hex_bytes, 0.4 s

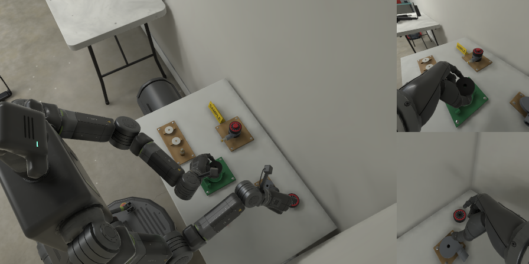R 301 1207 379, 31 82 49, 85 0 -53, 51, tips 15 2 124, 15 91 126, 6 44 75, -10 40 66, -22 39 60. L 42 1204 485, 56 82 12, 21 0 -98, 32, tips 15 -14 124, 15 -78 125, 6 -45 63, -10 -43 56, -22 -41 51. Base. Camera 1303, -2 88 47, 100 2 0

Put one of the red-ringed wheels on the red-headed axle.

8027FC7FF80080080078D8008008008008008008008008008008008008008008007C77FD82C800800800D35800800800800800800800800800800800800800800800800800800
